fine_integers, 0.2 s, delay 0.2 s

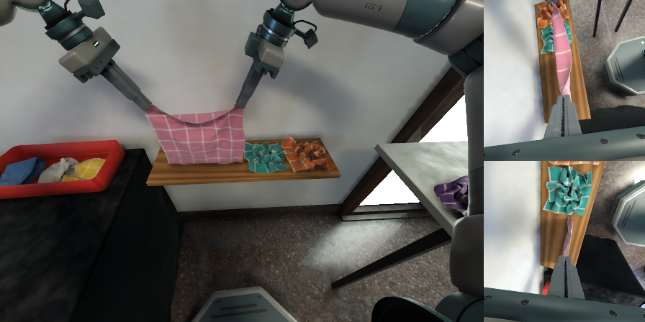R 594 -53 288, 16 37 -91, -99 4 -15, 2. L 609 215 286, 13 -38 -92, -99 4 -15, 2. Base. Head -6 46. Camera 136 -7 525, 69 -7 -72, -10 -100 0
59365,-5265,28820,-19305,19557,2181,175,60934,21547,28599,19858,-21410,5555,202,0,0,0,-992,7987

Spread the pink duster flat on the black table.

56635,-9344,33346,-18867,19402,2318,0,57419,17689,33148,20485,-20558,6189,442,-1,-3,-2,-998,7986
